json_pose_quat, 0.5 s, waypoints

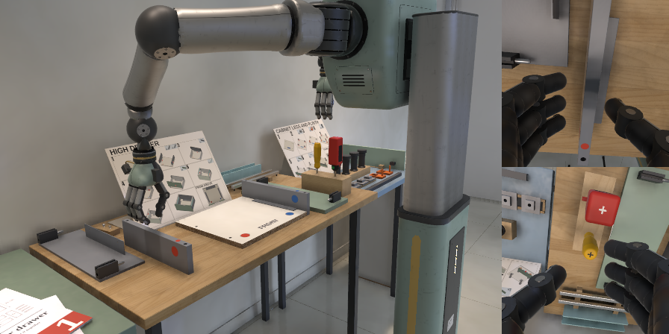R 429 -360 311, 1 0 -100, -26 96 0, 36, tips 0 -27 145, 23 26 146, 0 26 146, -23 26 146. L 471 459 132, 1 0 -100, 0 -100 0, 36, tips 0 28 145, 23 -26 147, 0 -26 147, -23 -26 147. Base. Camera -461 1072 521, 65 -72 -24, -75 -67 -4
{"right": {"position": [0.429, -0.360, 0.311], "rotation": [0.004, -0.134, 0.991, 0.000], "gripper": 0.036, "thumb": [0.000, -0.027, 0.145], "index": [0.023, 0.026, 0.146], "middle": [0.000, 0.026, 0.146], "ring": [-0.023, 0.026, 0.146]}, "left": {"position": [0.471, 0.459, 0.132], "rotation": [0.000, -1.000, -0.002, -0.003], "gripper": 0.036, "thumb": [0.000, 0.028, 0.145], "index": [0.023, -0.026, 0.147], "middle": [0.000, -0.026, 0.147], "ring": [-0.023, -0.026, 0.147]}, "base": [0.000, 0.000, 0.000]}

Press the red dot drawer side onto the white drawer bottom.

{"right": {"position": [0.430, -0.362, 0.310], "rotation": [0.004, -0.134, 0.991, 0.002]}, "left": {"position": [0.471, 0.457, 0.133], "rotation": [0.002, -1.000, -0.001, -0.003], "index": [0.023, -0.025, 0.146], "ring": [-0.023, -0.026, 0.146]}, "base": [0.002, -0.001, 0.000]}
